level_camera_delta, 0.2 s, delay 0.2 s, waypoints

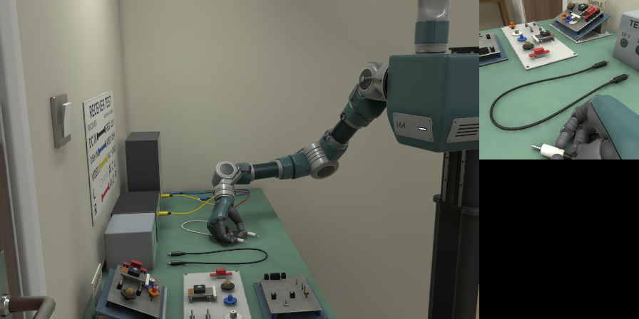R -10 495 1226, 48 80 -36, -61 1 -79, 1, tips 18 34 107, 19 55 108, 6 43 72, -10 40 64, -21 39 58. Base. Camera 495, 0 21 98, 100 1 0

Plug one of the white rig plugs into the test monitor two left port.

R502502501500500500499t501509496i502492495m500500498r500501498l500501498 B500500501
